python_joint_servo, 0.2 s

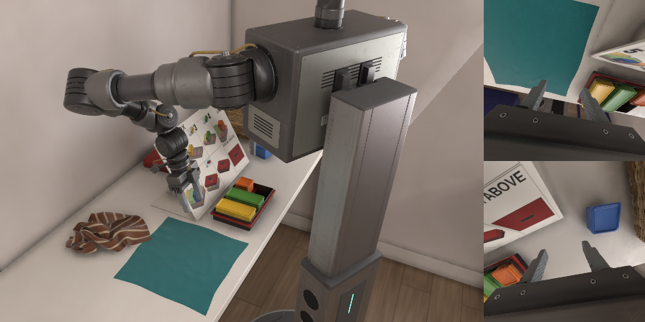R joints 76 18 -119 84 -55 -10 -41, 492 -174 94, -1 0 -100, 30 -95 0, 66. L joints 77 38 -125 119 -51 -11 13, 295 238 134, -27 -15 -95, 49 -87 -1, 66. Torso joints 932. Base. Camera -645 752 977, 67 -50 -54, -58 -81 2
right.servo_j([1.326, 0.316, -2.081, 1.474, -0.968, -0.173, -0.712])
right.gripper.move(0.066)
left.servo_j([1.352, 0.671, -2.187, 2.085, -0.888, -0.199, 0.229])
left.gripper.move(0.066)
torso.move(0.932)
base.move(0.000, 0.000, 0.000)

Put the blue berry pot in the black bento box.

right.servo_j([1.337, 0.380, -2.086, 1.347, -0.942, -0.083, -0.815])
left.servo_j([1.352, 0.672, -2.187, 2.085, -0.887, -0.199, 0.228])
